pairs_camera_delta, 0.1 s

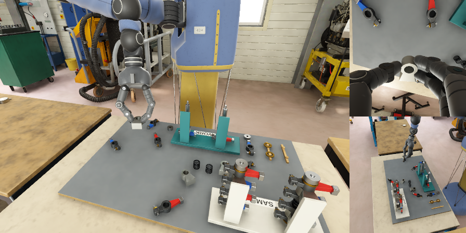R -136 2 663, 3 98 20, 100 -4 5, 22, tips 0 -22 176, 15 21 177, -15 23 178. Base. Camera 525, -1 -86 -51

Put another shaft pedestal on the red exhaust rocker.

position x=+57 y=-23 z=-3 rotation rx=+0.6 ry=+2.1 rz=+1.3 grip=-15 thumb thumb_x=+0 thumb_y=+12 thumb_z=-5 index index_x=+0 index_y=-6 index_z=-2 middle middle_x=+0 middle_y=-13 middle_z=-4 | base forward=+0 left=+0 turn_left=+0.0
